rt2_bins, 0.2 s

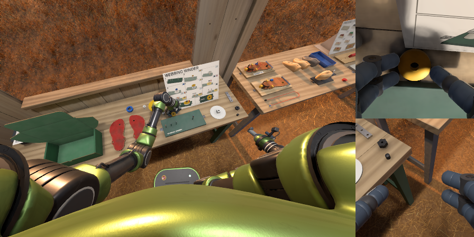R 320 -480 994, 65 -41 -64, -53 -85 0, 59, tips 0 -39 146, 12 38 146, -12 38 146. L 576 -3 826, 4 2 -100, 24 -97 -1, 34, tips 0 26 146, 12 -25 147, -12 -25 147. Base. Head -4 62. Camera 97 -5 1636, 47 -3 -88, -7 -100 0

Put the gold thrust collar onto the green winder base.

0 128 128 128 128 128 128 134 128 128 128 128 128 128 128 128 128 128 128 128 128 128 128 205 128 126 128 128 130 128 128 131 128 128 128 128 128 128
